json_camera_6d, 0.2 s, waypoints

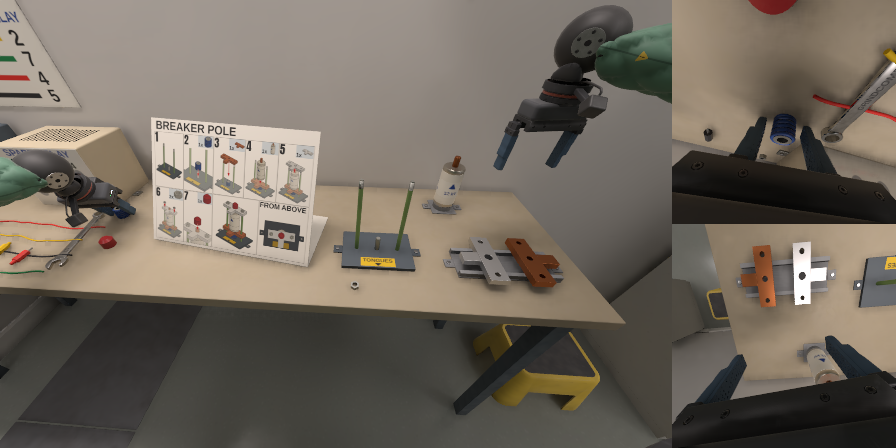R 407 -132 531, 0 77 64, -100 6 -7, 110. L -622 -38 719, -4 34 94, -100 7 -7, 48. Camera 453, 0 -77 -64
{"right": {"position": [0.407, -0.132, 0.531], "rotation": [0.090, 0.639, -0.764, -0.996, 0.059, -0.069], "gripper": 0.110}, "left": {"position": [-0.622, -0.038, 0.719], "rotation": [0.085, 0.937, -0.339, -0.996, 0.065, -0.067], "gripper": 0.048}}

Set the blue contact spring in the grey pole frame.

{"right": {"position": [0.407, -0.132, 0.531], "rotation": [0.090, 0.640, -0.763, -0.996, 0.059, -0.069], "gripper": 0.110}, "left": {"position": [-0.622, -0.038, 0.719], "rotation": [0.085, 0.937, -0.339, -0.996, 0.065, -0.067], "gripper": 0.008}}
